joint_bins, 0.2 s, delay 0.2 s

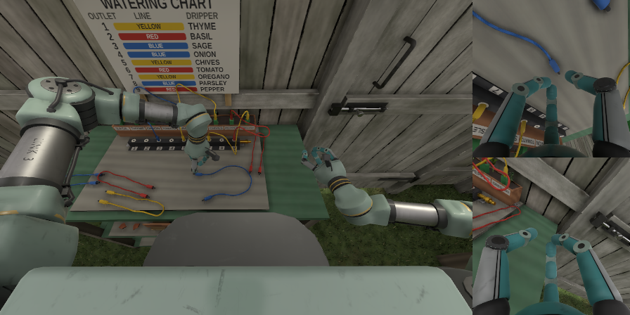R joints 51 72 -99 134 -18 -75 -140, 479 -301 161, 97 10 -22, 10 -100 -1, 17, tips 0 -34 147, 8 4 147, -6 3 146. L joints 93 26 -117 98 -118 88 -138, 483 163 80, -4 17 -98, -100 7 5, 17, tips 0 34 147, 8 -4 147, -7 -3 145. Torso joints 425. Base. Head 0 53. Camera 100 -2 632, 60 0 -80, 0 -100 0

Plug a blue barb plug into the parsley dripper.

128 128 128 128 128 128 128 29 128 128 128 128 128 128 128 128 128 118 125 126 120 124 121 130 28 128 127 127 128 129 129 128 128 128 128 128 128 128 128 128
